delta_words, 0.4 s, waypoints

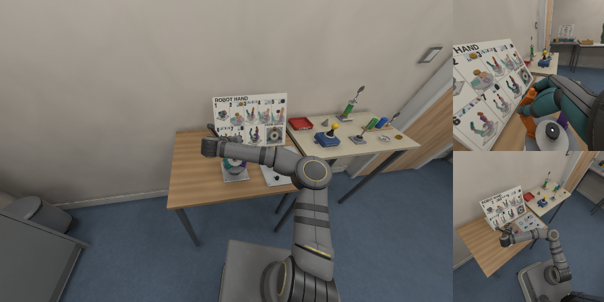R 32 473 533, -9 67 73, 99 -4 15, 14, tips 13 27 106, 18 55 107, 3 54 109. Base. Head 9 46. Camera 635, 0 72 70, 100 0 0

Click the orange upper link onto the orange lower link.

R down 7 tipnear 3 tipright 4 close 14t500512497i500494499m501496498
